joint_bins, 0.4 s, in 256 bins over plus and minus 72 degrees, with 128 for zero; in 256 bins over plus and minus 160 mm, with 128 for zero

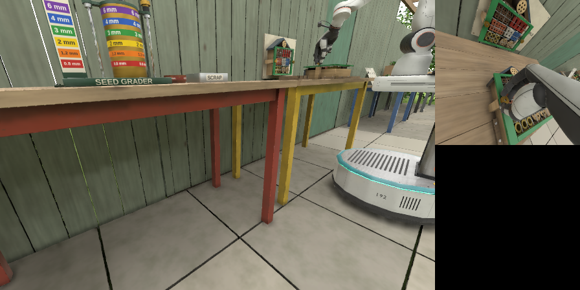R joints -28 -3 123 -65 68 80, 524 101 919, 3 -3 -100, 70 -71 4, 17, tips 22 47 176, 34 85 178, 9 87 178, -15 61 79, -31 59 72. Torso joints 399. Base. Camera -27 1587 807, 70 -63 -33, -67 -74 -2

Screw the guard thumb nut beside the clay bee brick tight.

128 156 95 125 187 153 5 128 128 128 128 128 128 128 128 128 128 128 128 128 128 128 128 128 128 128
